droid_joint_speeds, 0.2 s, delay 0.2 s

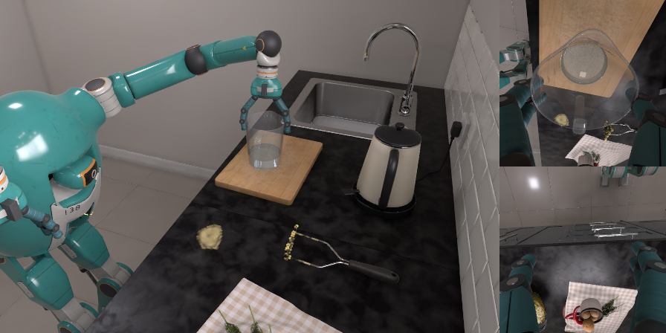R joints 130 104 -75 115 119 -109 -45, 370 -351 212, 1 0 -100, 0 100 0, 126, tips 0 -75 146, 12 74 147, -12 74 147. L joints 114 73 -66 69 -76 105 35, 580 327 176, 3 -14 -99, 99 16 1, 112, tips 0 69 146, 12 -60 147, -12 -59 147. Torso joints 414. Camera 907 -645 712, -30 78 -55, 93 36 0

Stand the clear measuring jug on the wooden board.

[0.00, 0.00, 0.00, 0.00, 0.00, 0.00, 0.00, 0.00, 0.000, 0.000, 0.000, 0.000, 0.000, 0.000, 0.000, 0.000, 0.000, -0.10, 0.05, -0.01, -0.20, -0.06, -0.04, -0.29, 0.23, 0.000, 0.000, 0.000, 0.000, 0.000, 0.000, 0.000, 0.000, 0.000, 0.000]
